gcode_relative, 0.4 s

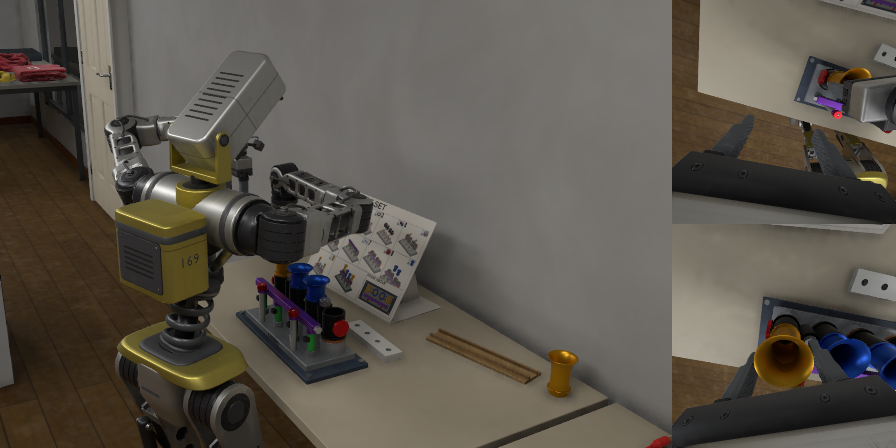R 415 115 198, 2 3 -100, 6 -100 -3, 66. L 380 260 320, 0 0 -100, -28 -96 0, 80. Base. Camera -974 -1186 931, 73 60 -33, 64 -77 2

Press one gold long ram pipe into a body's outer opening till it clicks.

T1 G91 G1 X-0.1 Y0.3 Z11.0 A0.0 B0.0 C0.0 S56.2
